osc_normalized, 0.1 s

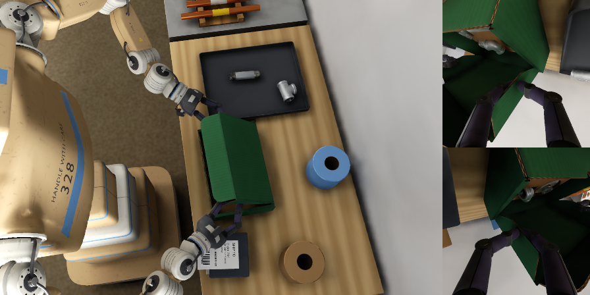R 483 -136 116, 75 57 -35, -45 81 36, 0, tips 0 -2 144, 0 12 147. L 483 119 114, 75 -56 -35, 45 82 -34, 0, tips 0 9 144, 0 -6 146. Base. Camera 393 -334 1181, 6 33 -94, 99 -15 1

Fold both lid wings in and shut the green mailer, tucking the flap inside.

[-0.004, -0.002, -0.011, 0.000, 0.000, 0.000, 1.00, 0.000, 0.000, 0.000, 0.000, 0.000, 0.000, -0.003, -0.001, -0.011, 0.002, -0.019, 0.002, 1.00, 0.000, 0.000, 0.000, 0.000, 0.000, 0.000, 0.000, 0.000, 0.000]
